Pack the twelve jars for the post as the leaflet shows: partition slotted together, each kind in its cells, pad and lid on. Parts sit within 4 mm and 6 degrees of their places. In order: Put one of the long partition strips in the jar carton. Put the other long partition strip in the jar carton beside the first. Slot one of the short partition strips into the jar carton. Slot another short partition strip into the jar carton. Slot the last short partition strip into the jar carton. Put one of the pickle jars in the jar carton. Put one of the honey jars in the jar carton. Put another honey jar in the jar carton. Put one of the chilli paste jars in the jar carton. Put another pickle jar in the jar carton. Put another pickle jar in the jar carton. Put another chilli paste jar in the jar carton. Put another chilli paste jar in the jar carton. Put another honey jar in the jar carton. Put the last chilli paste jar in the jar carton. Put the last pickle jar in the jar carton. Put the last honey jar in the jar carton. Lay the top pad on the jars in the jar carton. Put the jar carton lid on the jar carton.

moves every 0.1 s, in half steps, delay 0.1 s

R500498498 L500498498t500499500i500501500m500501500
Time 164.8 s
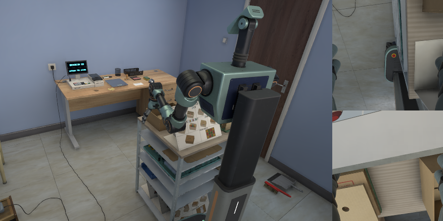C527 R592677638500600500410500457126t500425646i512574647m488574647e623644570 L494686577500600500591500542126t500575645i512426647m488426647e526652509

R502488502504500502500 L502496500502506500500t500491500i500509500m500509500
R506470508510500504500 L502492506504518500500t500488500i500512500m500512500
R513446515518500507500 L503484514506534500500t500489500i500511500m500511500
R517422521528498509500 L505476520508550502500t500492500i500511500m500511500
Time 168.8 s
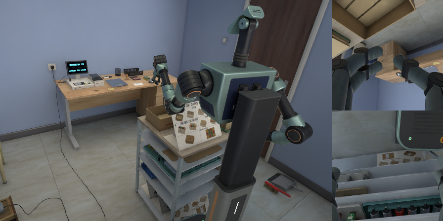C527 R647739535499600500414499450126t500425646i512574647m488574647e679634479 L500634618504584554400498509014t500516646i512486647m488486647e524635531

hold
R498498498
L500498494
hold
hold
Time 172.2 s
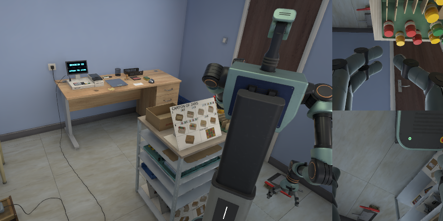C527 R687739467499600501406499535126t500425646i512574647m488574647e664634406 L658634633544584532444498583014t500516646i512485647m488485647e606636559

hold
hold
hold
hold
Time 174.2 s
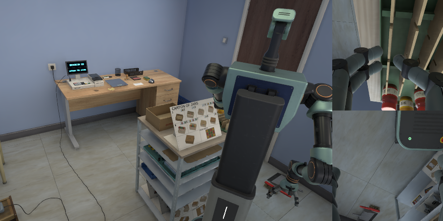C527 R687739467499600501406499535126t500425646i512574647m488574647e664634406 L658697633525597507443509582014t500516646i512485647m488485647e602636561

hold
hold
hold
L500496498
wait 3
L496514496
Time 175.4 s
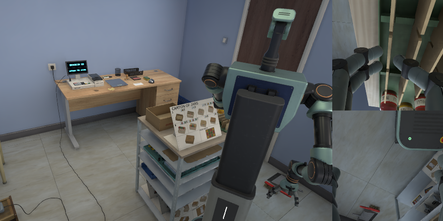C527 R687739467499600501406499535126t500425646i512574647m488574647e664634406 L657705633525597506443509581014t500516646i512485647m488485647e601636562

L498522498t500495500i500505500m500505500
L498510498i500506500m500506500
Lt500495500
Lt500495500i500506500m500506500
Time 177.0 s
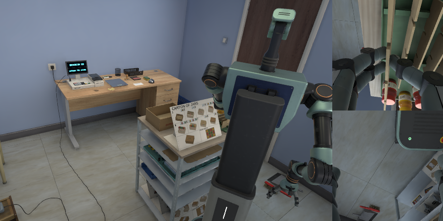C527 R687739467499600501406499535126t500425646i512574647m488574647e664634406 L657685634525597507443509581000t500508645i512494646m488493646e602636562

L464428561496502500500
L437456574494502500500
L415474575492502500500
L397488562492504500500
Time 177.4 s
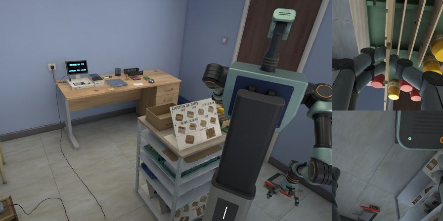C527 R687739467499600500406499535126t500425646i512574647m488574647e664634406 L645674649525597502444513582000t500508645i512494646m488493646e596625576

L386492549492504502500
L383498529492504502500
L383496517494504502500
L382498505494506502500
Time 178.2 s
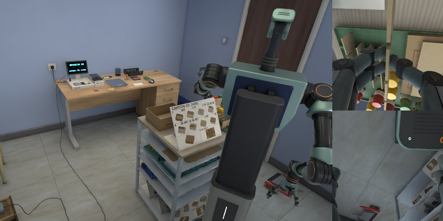C527 R687739467499600500406499535126t500425646i512574647m488574647e664634406 L593674655523597491450519584000t500508645i512494646m488493646e565625582

L381498471500506500500
L385498467502506500500
L385498463502506498500
L385498461504506498500
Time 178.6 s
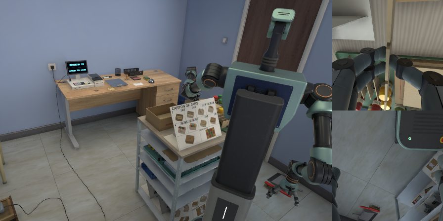C527 R687739467499600501406499535126t500425646i512574647m488574647e664634406 L567674649523597491454519587000t500508645i512493646m488493646e544629575

L384496459504506498500
L388496459506506498500
L386498457508506498500
L386498455508504498500
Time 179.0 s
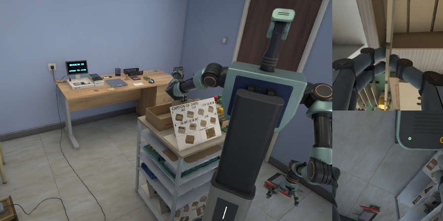C527 R687739467499600500406499535126t500425646i512574647m488574647e664634406 L542674640524597495458515590000t500508645i512493646m488493646e519623564

L388498455508504498500
L400504460508504498500
L413512464508502498500
L445522478
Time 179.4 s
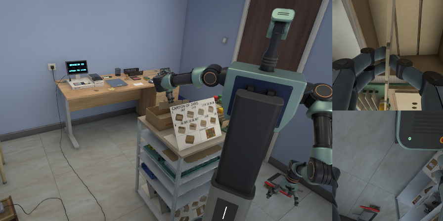C527 R686739467499600501406499535126t500425646i512574647m488574647e664634406 L519676632525597501461510591000t500508645i512493646m488493646e500605553

L474528489502500498500
L494520496
L500506498
hold
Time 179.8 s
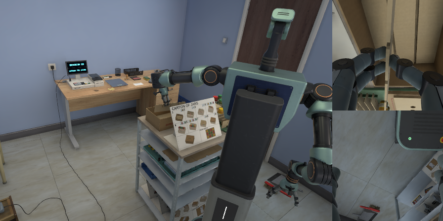C527 R687739467499600500406499535126t500425646i512574647m488574647e664634406 L515680631526597502461509592000t500508645i512493646m488493646e500605552

hold
hold
hold
hold
hold
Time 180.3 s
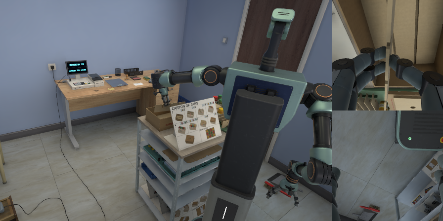C527 R687739467499600500406499535126t500425646i512574647m488574647e664634406 L515680631526597501461509591000t500508645i512493646m488493646e500605552

L504498498
hold
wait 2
L500508496498502500500
L500524494498500500500
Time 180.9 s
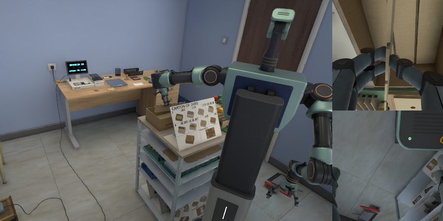C527 R687739467499600501406499535126t500425646i512574647m488574647e664634406 L515680631526597501461509592000t500508645i512493646m488493646e500606552

L502544494498492498500t500476486
L504558494500482500500
L506566492500476500500
L504566490500476500500
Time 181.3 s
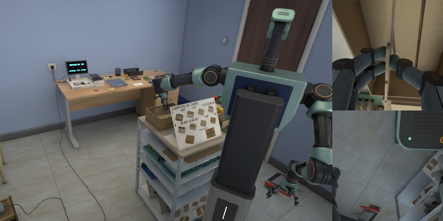C527 R687739467499600500406499535126t500425646i512574647m488574647e664634406 L516691630526596502453511588000t500508645i512494646m488493646e504615551

L504560492500484502500
L502550496
L502538498
L502526500
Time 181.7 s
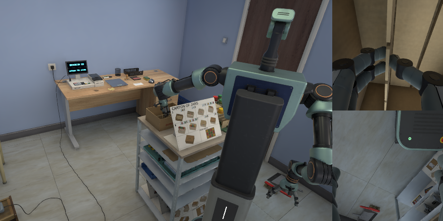C527 R687739467499600501406499535126t500425646i512574647m488574647e664634406 L516704628526596504445511583000t500508645i512494646m488493646e509623551

L502518500502500500500
L502516498
L502508498
hold
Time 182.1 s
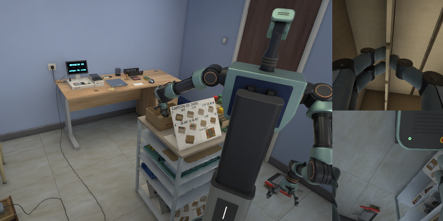C527 R687739467499600501406499535126t500425646i512574647m488574647e664634406 L516709629526596505445511583000t500508645i512493646m488493646e511626551

L500498498
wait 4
L498498500
hold
hold
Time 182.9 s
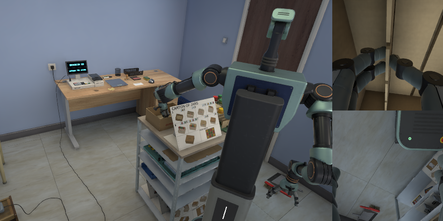C527 R687739467499600501406499535126t500425646i512574647m488574647e664634406 L516709629526596505445511583000t500508645i512493646m488493646e511626552

hold
Lt500487494i500511495m500511495
Lt500499500i500501500m500501500
Lt500501500i500499500m500499500
Lt500502500i500497500m500497500
L502500498t500503499i500497499m500496499
Lt500506500i500494500m500493500
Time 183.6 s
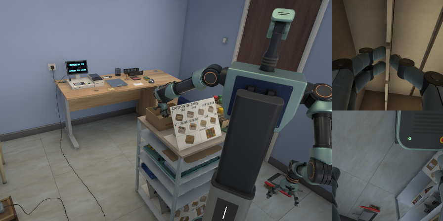C527 R687739467499600501406499535126t500425646i512574647m488574647e664634406 L516709629526596505445510583004t500511645i512490646m488490647e511626552

hold
Lt500503500m500496500
Lt500501500m500499500
hold
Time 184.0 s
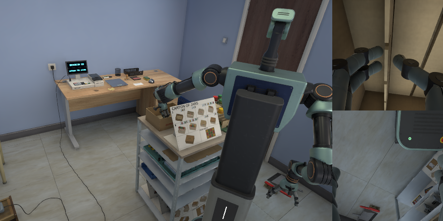C527 R687739467499600501406499535126t500425646i512574647m488574647e664634406 L516709629526596505445510583014t500516645i512486647m488485647e511626552

L502488498
L502474498
L500452498
L500432498
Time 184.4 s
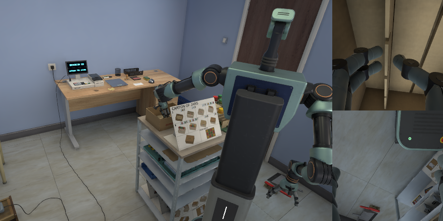C527 R687739467499600500406499535126t500425646i512574647m488574647e664634406 L516704629526597505445510583014t500516645i512485647m488485647e508622550

L506422500
L518426501
L544444508502500498500
L575468519506500498500
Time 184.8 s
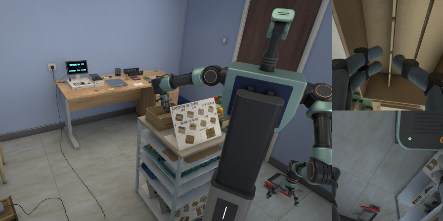C527 R686739467499600501406499535126t500425646i512574647m488574647e664634406 L520689630526596506445510583014t500516645i512485647m488485647e501611550

L599486532510500498500
L606494544510500498500
L610498554510498498500
L606498560508498498500
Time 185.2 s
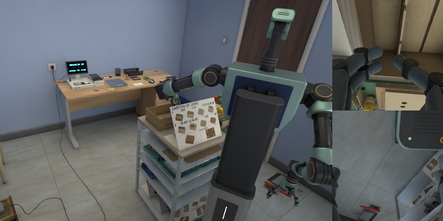C527 R687739467499600501406499535126t500425646i512574647m488574647e664634406 L542687639527595513444504583014t500516645i512485647m488485647e512624554

L607498564508500498500
L605498568508500500500
L601498566
L601498566504498500500
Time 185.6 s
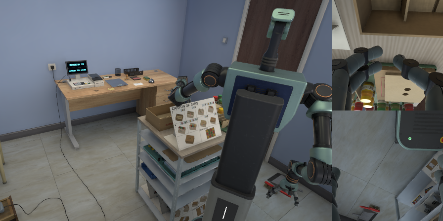C527 R687739467499600500406499535126t500425646i512574647m488574647e664634406 L565688654528595517444501583014t500516645i512485647m488485647e536635566

L604498562504498500500
L608496558
L612496551
L613498539500498502500
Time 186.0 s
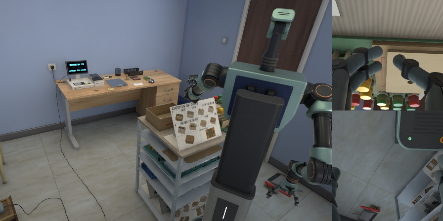C527 R687739467499600500406499535126t500425646i512574647m488574647e664634406 L589688668528594518444501583014t500516645i512485647m488485647e561630578

L615496523
L620496505498498502500
L617498483496498502500
L614496463494500502500
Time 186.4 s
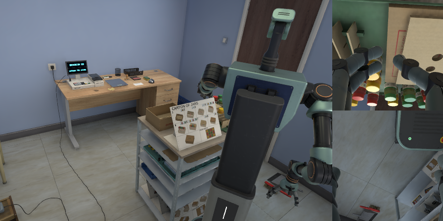C527 R687739467499600500406499535126t500425646i512574647m488574647e664634406 L615688669526595516443502582014t500516645i512485647m488485647e580622583

L606498444494500502500
L599496432494500500500
L593500422492500500500
L591498418492498502500
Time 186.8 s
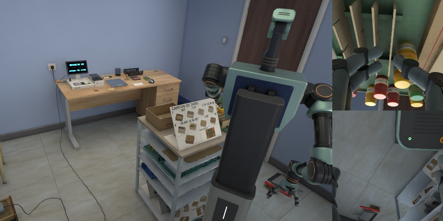C527 R687739467499600500406499535126t500425646i512574647m488574647e664634406 L637687655525596511443506582014t500516645i512485647m488485647e591628576

L579508423494500502500
L563524432494500500500
L540536452
L519542477
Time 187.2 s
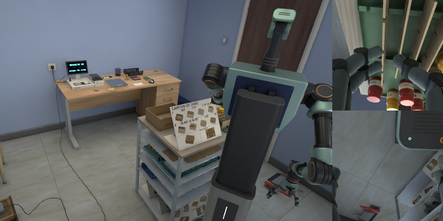C527 R687739467499600501406499535126t500425646i512574647m488574647e664634406 L652692641524597507443508581014t500516645i512485647m488485647e599633567

L502534494
hold
L498500498
hold
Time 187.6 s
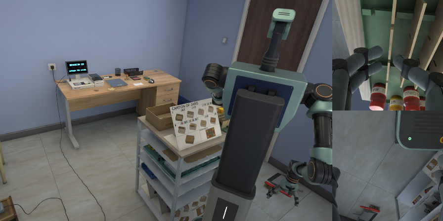C527 R687739467499600500406499535126t500425646i512574647m488574647e664634406 L652697641525597507443509581014t500516645i512485647m488485647e599633567

hold
hold
L496514500
L496530502
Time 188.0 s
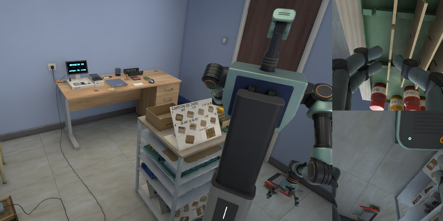C527 R687739467499600501406499535126t500425646i512574647m488574647e664634406 L652698640525597507443509581014t500516645i512485647m488485647e599633567

L496538502500502500500
L496538500
L496530498
L498522498t500496500i500505500m500504500
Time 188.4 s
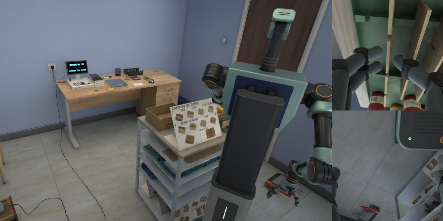C527 R687739467499600500406499535126t500425646i512574647m488574647e664634406 L652706641525597507443509582014t500516645i512485647m488485647e599630569

L498510498i500506500m500505500
Lt500496500m500505500
Lt500496500i500506500m500505500
Lt500496500i500506500m500505500
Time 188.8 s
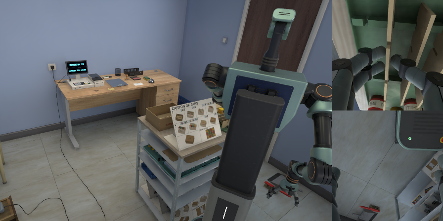C527 R687739467499600501406499535126t500425646i512574647m488574647e664634406 L652708641525597507443509582004t500511645i512491647m488490647e600630570

Lt500496500m500505500
Lt500495498i500505498m500504498
Lt500485492i500512493m500511494
Lt500476486i500519489m500517490
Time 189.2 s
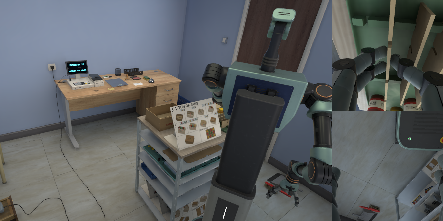C527 R687739467499600501406499535126t500425646i512574647m488574647e664634406 L652708641525597507443509582000t500510645i512494647m488493646e600630570

Lt500475485i500520489m500519490
L498494500t500475485i500521489m500519490
L498482500
L498466498
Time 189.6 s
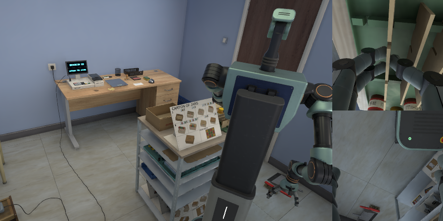C527 R687739467499600501406499535126t500425646i512574647m488574647e664634406 L652707641525597507443509582000t500509645i512494646m488493646e599630570

L500444498
L500424498
L500402498
L498388496500500500500
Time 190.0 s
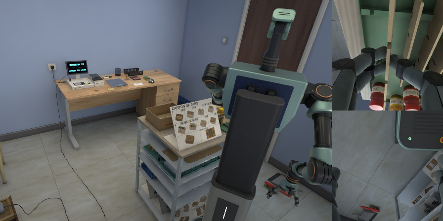C527 R687739467499600500406499535126t500425646i512574647m488574647e664634406 L652691641525597507443508582000t500508645i512494646m488493646e599633567

L498380498506500496500
L498380498510500492500
L498378496514500489500
L498382496518500489500
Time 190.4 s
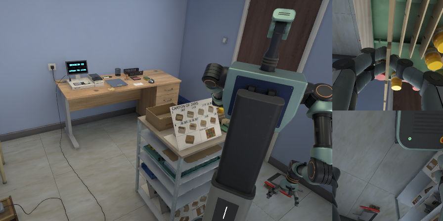C527 R687739467499600500406499535126t500425646i512574647m488574647e664634406 L652664641530594515443505582000t500508644i512494646m488493646e599635565

L498380496518500489500
L498378496519500487500
L496386498517500487500
L496400498514502489500
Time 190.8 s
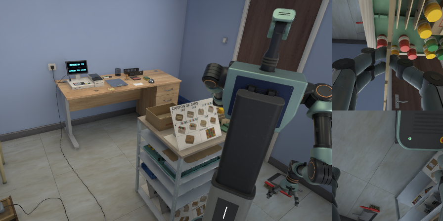C527 R687739467499600501406499535126t500425646i512574647m488574647e664634406 L652639641538588528443499582000t500508644i512494646m488493646e600633566

L498422498512502492500
L498448498508500494500
L498472498
hold
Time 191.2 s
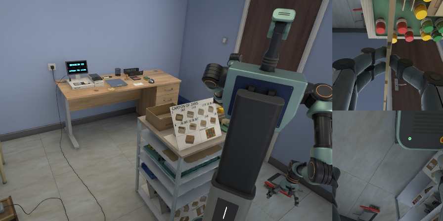C527 R687739467499600501406499535126t500425646i512574647m488574647e664634406 L652627641542584533444496582000t500508644i512494646m488493646e601630568

L498498500
hold
hold
B497501496
